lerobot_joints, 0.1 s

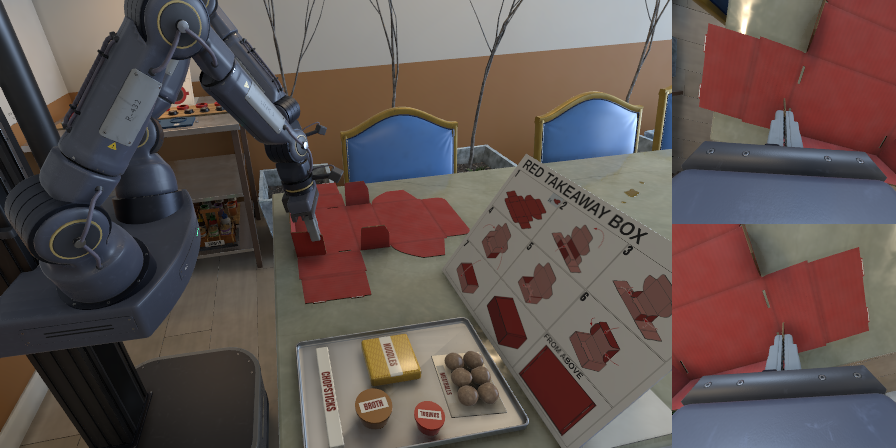R joints -38 51 -12 102 -29 31 66, 455 0 72, 18 -2 -98, -21 -98 -2, 2. L joints 11 33 4 114 -49 28 46, 456 254 72, 18 1 -98, 21 -98 3, 2. Torso joints 495. Base. Camera 421 -770 571, 9 85 -52, 99 -14 -5
{"right_j1.pos": -37.7, "right_j2.pos": 51.4, "right_j3.pos": -11.7, "right_j4.pos": 102.5, "right_j5.pos": -28.7, "right_j6.pos": 30.9, "right_j7.pos": 65.9, "right_grip.pos": 2, "left_j1.pos": 10.5, "left_j2.pos": 33.0, "left_j3.pos": 4.2, "left_j4.pos": 113.6, "left_j5.pos": -48.8, "left_j6.pos": 28.5, "left_j7.pos": 45.6, "left_grip.pos": 2, "t1.pos": 494.8, "forward.pos": 0.0, "left.pos": 0.0, "turn_left.pos": 0.0}

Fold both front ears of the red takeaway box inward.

{"right_j1.pos": -34.4, "right_j2.pos": 52.0, "right_j3.pos": -5.8, "right_j4.pos": 101.0, "right_j5.pos": -33.9, "right_j6.pos": 32.1, "right_j7.pos": 53.3, "right_grip.pos": 0, "left_j1.pos": 12.1, "left_j2.pos": 33.8, "left_j3.pos": 8.5, "left_j4.pos": 114.0, "left_j5.pos": -51.5, "left_j6.pos": 29.2, "left_j7.pos": 32.5, "left_grip.pos": 0, "t1.pos": 495.4, "forward.pos": -0.1, "left.pos": 0.2, "turn_left.pos": 0.0}
